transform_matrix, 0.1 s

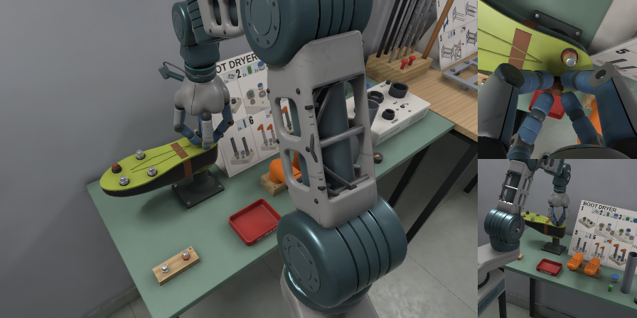R 606 -120 190, 0 0 -100, -40 -92 0, 20, tips 0 -19 157, 19 0 158, 0 19 158, -19 0 158. Base. Camera 123 151 677, 56 -43 -71, -59 -81 2
matrix: 0.917 -0.400 0.000 0.606 -0.400 -0.917 0.004 -0.120 -0.002 -0.004 -1.000 0.190; gripper: 0.020; thumb: 0.000 -0.019 0.157; index: 0.019 0.000 0.158; middle: 0.000 0.019 0.158; ring: -0.019 0.000 0.158
base: 0.000 0.000 0.000

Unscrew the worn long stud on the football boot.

matrix: 0.615 -0.789 0.002 0.606 -0.789 -0.615 0.004 -0.119 -0.002 -0.004 -1.000 0.190
